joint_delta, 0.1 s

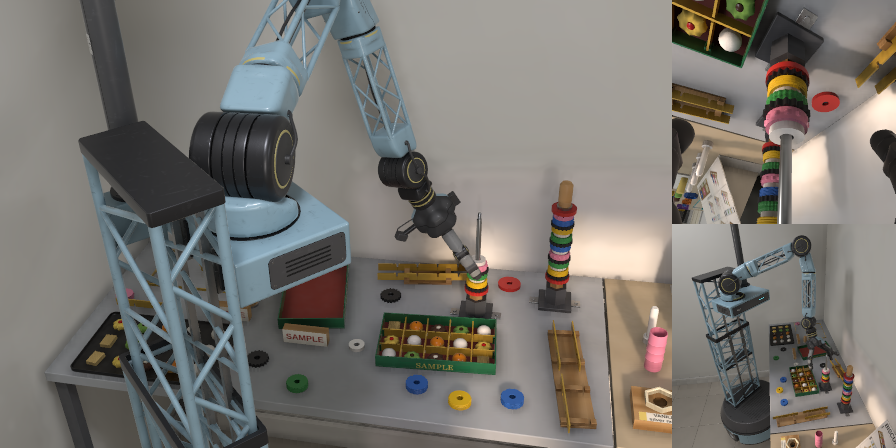R joints -42 64 -19 117 22 -19 -56, 655 167 959, 47 -17 -87, 34 94 0, 145, tips 0 -85 176, 30 125 157, 0 83 178, -30 121 160. Torso joints 819. Base. Camera -409 -1048 2009, 44 74 -51, 84 -54 -6

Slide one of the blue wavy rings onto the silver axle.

R519486518544493480518483t500509500i500501500m500490500r500504497
